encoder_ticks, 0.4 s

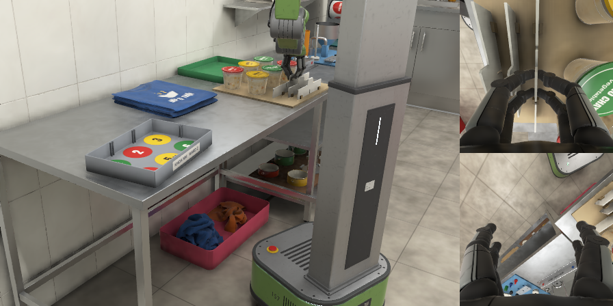R joints 55 -27 96 50 105 165 -17, 296 -510 210, 0 0 -100, 40 91 0, 126, tips 18 -74 147, 18 74 147, -18 74 147, -18 -74 147. L joints -48 12 37 56 131 133 18, 409 -167 71, 0 0 -100, 94 33 0, 0, tips 18 6 146, 18 -7 146, -18 -7 146, -18 6 145. Torso joints 741. Base. Camera -1074 1273 610, 73 -55 -40, -59 -81 2
2678,1736,3135,2621,3239,3926,1857,126,18,-74,147,18,74,147,-18,74,147,-18,-74,147,1503,2181,2469,2689,3542,3558,2258,0,18,6,146,18,-7,146,-18,-7,146,-18,6,145,741,0,0,2048

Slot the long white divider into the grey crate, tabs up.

2677,1735,3135,2622,3238,3926,1857,126,18,-74,147,18,74,147,-18,74,147,-18,-74,147,1512,2144,2629,2654,3410,3732,2121,0,18,-25,124,18,34,112,-18,35,112,-18,-34,113,741,0,0,2048
